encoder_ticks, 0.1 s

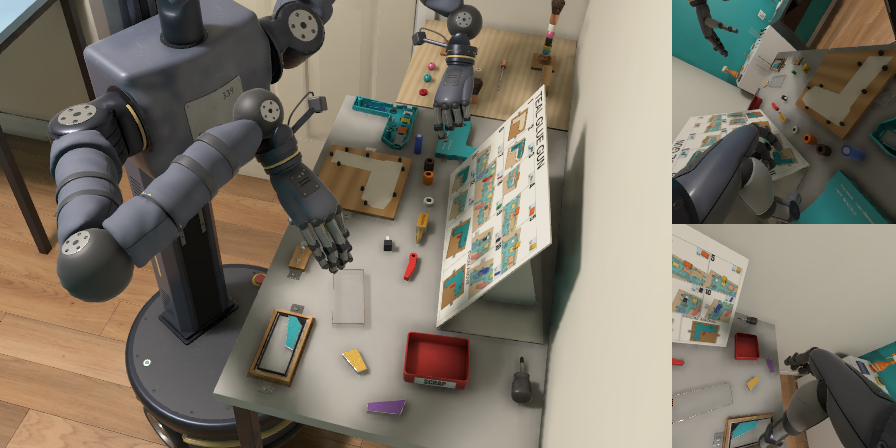R joints 100 31 -75 126 -109 103 -90, 437 -59 254, 0 0 -100, 100 0 0, 96, tips 15 -12 123, 21 106 124, 4 106 125, -13 107 122, -28 104 102. L joints 46 119 -72 117 147 -47 -109, 314 457 106, 27 6 -96, -29 96 -3, 41, tips 15 -9 117, 15 -85 118, 6 -43 74, -10 -40 66, -21 -39 60. Torso joints 610. Base. Camera 1003 -591 1099, -49 49 -72, 71 71 0
3185,2399,1190,3485,809,3223,1028,96,15,-12,123,21,106,124,4,106,125,-13,107,122,-28,104,102,2576,3405,1228,3374,3723,1510,809,41,15,-9,117,15,-85,118,6,-43,74,-10,-40,66,-21,-39,60,610,0,0,2048

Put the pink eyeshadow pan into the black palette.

3185,2398,1189,3484,808,3223,1027,96,15,-12,123,21,106,124,4,106,125,-13,107,122,-28,104,102,2609,3375,1207,3226,3729,1377,753,41,15,-8,118,15,-85,118,7,-44,74,-10,-40,67,-21,-38,59,611,0,0,2048
